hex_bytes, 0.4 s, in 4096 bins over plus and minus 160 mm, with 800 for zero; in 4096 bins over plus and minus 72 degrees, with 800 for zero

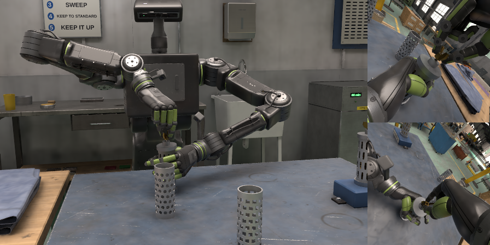R -54 219 1037, 5 100 -4, 75 -6 -66, 2, tips 15 36 124, 16 59 125, 7 46 63, -10 43 56, -22 42 51. L -98 306 1038, -98 21 -5, -6 0 100, 0, tips 22 -46 117, 25 -77 128, 5 -42 105, -12 -53 116, -28 -104 102. Base. Camera 394, 0 18 98, 100 1 0

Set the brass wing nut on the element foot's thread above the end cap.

7F98007C5800800800FFF800800800800800800800800800800800800800800800800800800800800800FFF800800800800800800800800800800800800800800800800800800
